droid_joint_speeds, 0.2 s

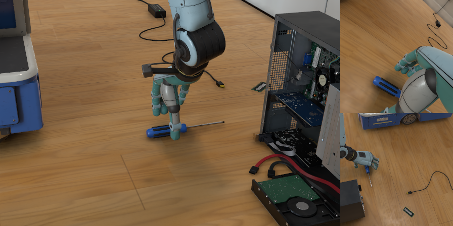R joints -66 100 10 53 50 46 -159, 384 547 42, 0 0 -100, -100 0 0, 96, tips 18 0 148, 25 112 149, 5 115 149, -15 113 145, -32 110 128. Camera 1283 237 573, -83 29 -47, 32 95 3

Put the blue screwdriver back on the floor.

[0.00, 0.00, 0.00, 0.00, 0.00, 0.00, 0.00, 0.32, 0.000, 0.036, 0.001, 0.000, -0.037, 0.001, 0.000, -0.033, 0.000, 0.001, -0.035, 0.000, 0.001, -0.034, 0.011]
